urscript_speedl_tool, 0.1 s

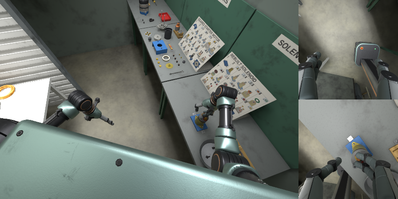R 333 721 331, -13 99 5, 93 14 -34, 32, tips 0 -25 146, 12 26 147, -12 23 147. L -287 681 256, 0 100 0, 97 0 -24, 126, tips 0 75 145, 12 -74 147, -12 -74 147. Base. Camera 1660, 0 86 50, 100 0 0

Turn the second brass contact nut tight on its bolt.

speedl(in_tool([0.049, 0.005, -0.001, 0.01, 0.29, 2.13]), a=5) # right
rq_move(184) # right
set_thumb([0.000, 0.000, 0.000]) # right
set_index([0.000, 0.000, 0.000]) # right
set_middle([0.000, 0.000, 0.000]) # right
speedl(in_tool([0.000, 0.000, 0.000, 0.00, 0.00, 0.00]), a=5) # left
rq_move(0) # left
set_thumb([0.000, 0.000, 0.000]) # left
set_index([0.000, 0.000, 0.000]) # left
set_middle([0.000, 0.000, 0.000]) # left
set_base([0.000, 0.000, 0.00])
